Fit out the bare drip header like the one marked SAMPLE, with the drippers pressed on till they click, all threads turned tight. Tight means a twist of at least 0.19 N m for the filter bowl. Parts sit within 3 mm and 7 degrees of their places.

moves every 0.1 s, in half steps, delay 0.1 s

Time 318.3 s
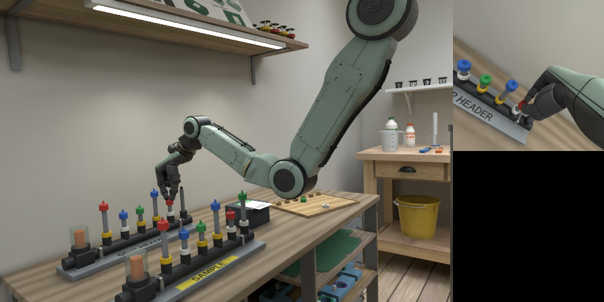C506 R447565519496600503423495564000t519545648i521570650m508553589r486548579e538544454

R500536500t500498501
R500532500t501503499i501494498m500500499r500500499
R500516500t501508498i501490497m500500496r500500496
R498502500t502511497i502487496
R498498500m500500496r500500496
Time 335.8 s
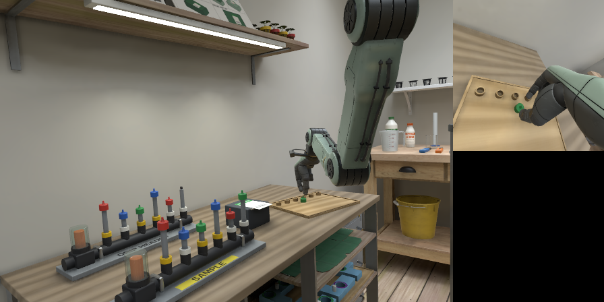C506 R575584591499600503491497600018t519530649i520582650m508552589r486549580e581544475

R500502500
R500518500502502498500
R500536500
R500538500
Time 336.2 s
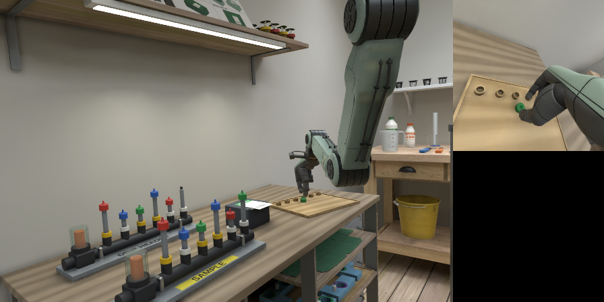C506 R575587591500600504491496600018t519530649i520582650m508552589r486549580e581544475

R500530500
R500518498
hold
hold
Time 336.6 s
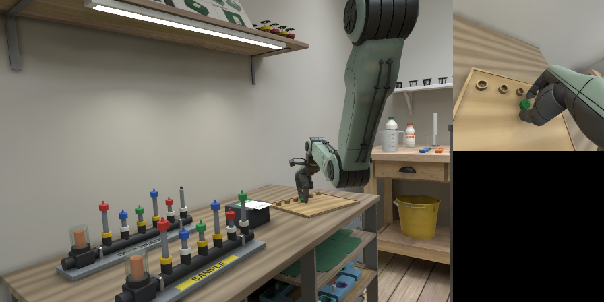C506 R576592591500600504491496600018t519530649i520582650m508552589r486549580e581545474

hold
R500500500t501503500i500498500
R500502500t500506500i500495500
Rt500506500i500495500
R500500500t500505500i500495500
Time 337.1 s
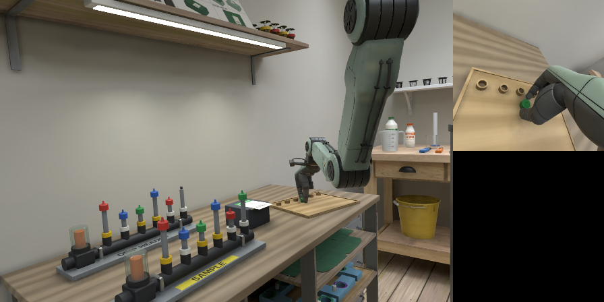C506 R575592591500600504491496600012t519534649i520579650m508552589r486549580e581545473

Rt500505500i500494500
Rt501503499i501496499
Rt501508497i501492497m500500497r500500497
R500496500t501513496i502488496m500500496
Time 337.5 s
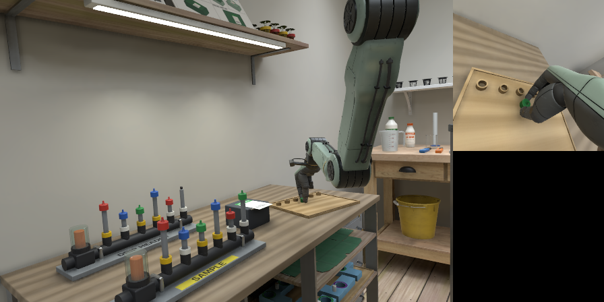C506 R575592591500600504491496600010t519536649i521576650m508553589r486549579e581545473

R500474500r500500496
R496446498500498500500m500500496r500500497
R479426489500494500500t502513497m500500496r500500497
R458420479500488500500m500500496r500501497
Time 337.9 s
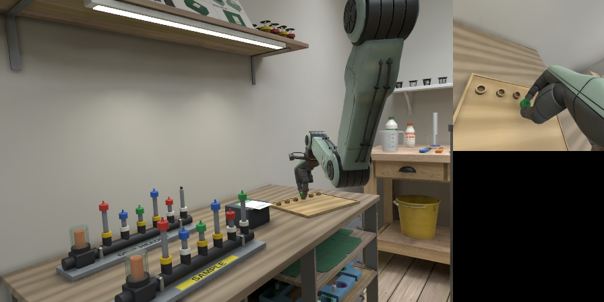C506 R575584590500600504490496599008t519537648i521575650m508553584r486549575e581545474

R437434468498480500500m500500496r500501497
R420454458498474500500
R411468453498472500500m500500497r500501497
R407474453498472500500i502488497m500500497r500501497
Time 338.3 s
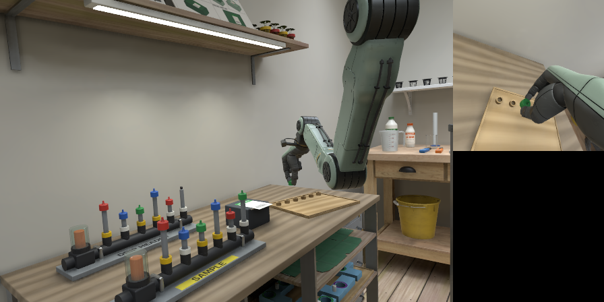C506 R560571583500600504475496597008t519537649i521576650m508553579r486550571e578545473

R405476455500470502500
R407478453500470502500m500501498r500501498
R407480453498470502500
R407478453498470500500
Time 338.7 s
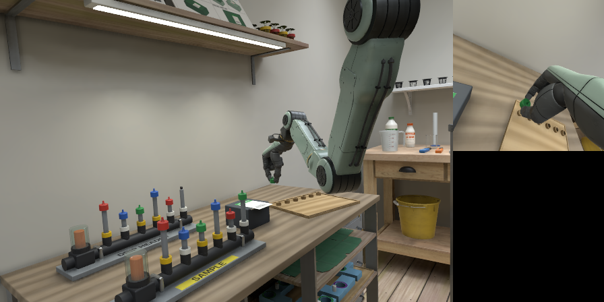C506 R540566573499600505454496589008t519538649i521576650m508553576r486551568e572547469

R407476453498470500500
R407478453498470502500
R407478455498470502500
R407478455500472502500
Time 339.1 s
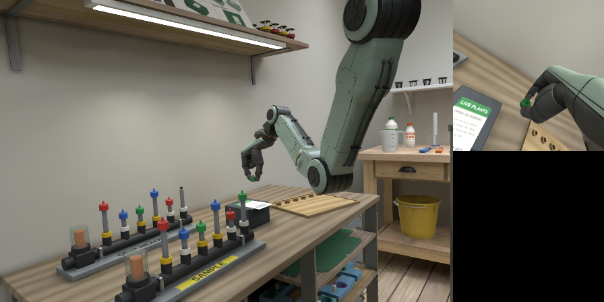C506 R519561562499600503435496576008t519538649i521576650m508554576r486552568e566547469

R407476453500472502500
R409476453500472502500t503512496
R409476453498470500500
R409478453498470500500
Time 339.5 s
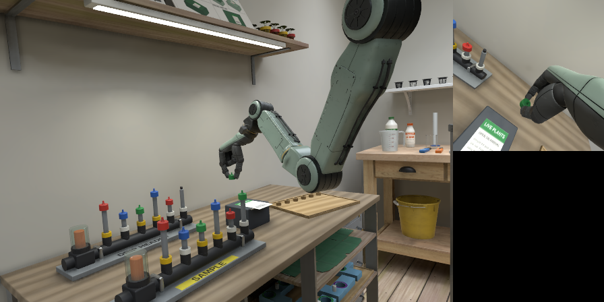C506 R498555552498600503420496560008t519538648i521576650m508554576r486552568e559545469

R409478455500472502500
R409478455500472502500
R409476453500472502500
R411478453498472502500
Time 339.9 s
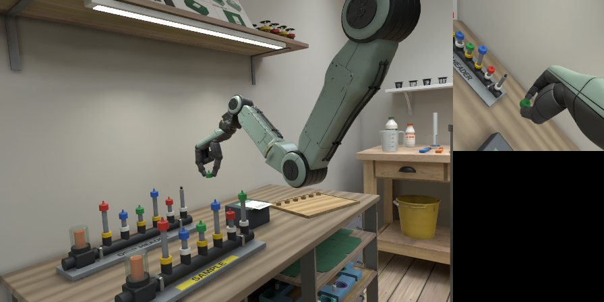C506 R478550541497600503409496541008t520538648i521576650m508554576r486552568e549541471

R411484455498470502500
R412492458500472500500
R437514468500480500500
R466532482500490502500
